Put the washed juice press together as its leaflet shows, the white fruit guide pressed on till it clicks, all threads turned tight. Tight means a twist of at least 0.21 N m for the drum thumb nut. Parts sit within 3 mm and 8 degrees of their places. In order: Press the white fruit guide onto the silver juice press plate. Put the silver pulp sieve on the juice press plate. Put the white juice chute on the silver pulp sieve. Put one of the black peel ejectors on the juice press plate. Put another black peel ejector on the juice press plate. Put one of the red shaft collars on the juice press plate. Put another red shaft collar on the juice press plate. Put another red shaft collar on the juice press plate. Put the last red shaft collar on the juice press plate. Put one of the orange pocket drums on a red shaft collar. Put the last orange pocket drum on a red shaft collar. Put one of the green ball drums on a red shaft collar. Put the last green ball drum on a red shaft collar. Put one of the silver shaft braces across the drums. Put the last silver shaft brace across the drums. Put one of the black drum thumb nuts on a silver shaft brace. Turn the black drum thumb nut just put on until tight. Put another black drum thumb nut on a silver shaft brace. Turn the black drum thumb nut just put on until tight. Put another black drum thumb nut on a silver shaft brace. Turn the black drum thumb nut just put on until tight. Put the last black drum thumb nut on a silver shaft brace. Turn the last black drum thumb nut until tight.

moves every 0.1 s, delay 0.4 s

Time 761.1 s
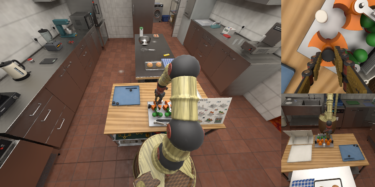C551 R547710385499600499551500414030e545558321

R501498498499559500500
R501498498499558500500
R501498498500558500500
R500498497500558500500
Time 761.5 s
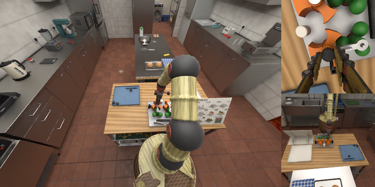C551 R547710385500600500473500404030e545558320

R500498497499559500500
R500498497499559500500
R500498497500558501500
R500498497500558501500
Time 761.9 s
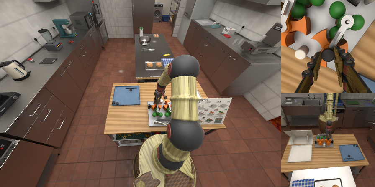C551 R547710385500600500412500453030e544558320

R500499498500559501500
R500499498499559500500
R499499498500559500500
R499499498500559500500
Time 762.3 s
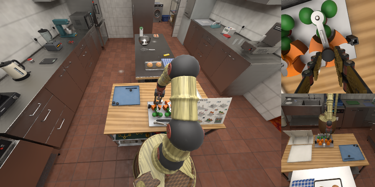C551 R547710385500600499405500532030e544558320

R499499498501559500500
R500499498501560500500
R500500498500560500500
R501500498500560500500
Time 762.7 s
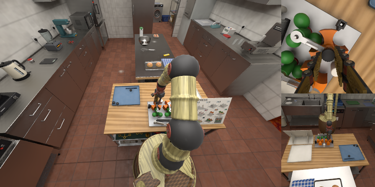C551 R547710385500600499457501590030e544558321

R500500498500560500500
R500501498500560500500
R500501498500560500500
R500501498500548500500
